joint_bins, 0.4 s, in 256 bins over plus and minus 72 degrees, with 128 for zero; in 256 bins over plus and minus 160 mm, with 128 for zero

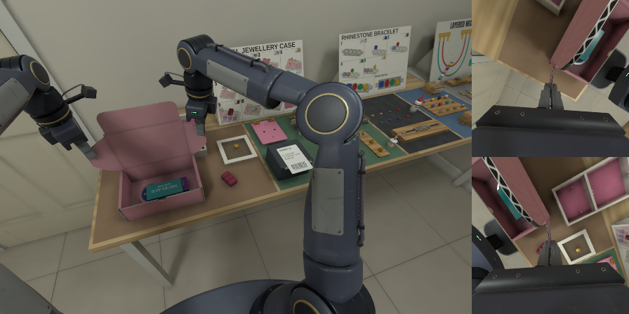R joints -12 42 26 60 -31 89 -34, 548 -50 1004, 4 8 -100, 93 -36 0, 2. L joints -14 27 -16 68 -8 83 -64, 534 253 1004, 4 -8 -100, -90 -44 0, 2. Torso joints 405. Base. Camera 50 -21 1418, 65 -18 -74, -27 -96 0

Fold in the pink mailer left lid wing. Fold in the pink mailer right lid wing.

118 122 117 138 132 121 186 0 111 122 114 141 128 120 186 1 127 128 128 128
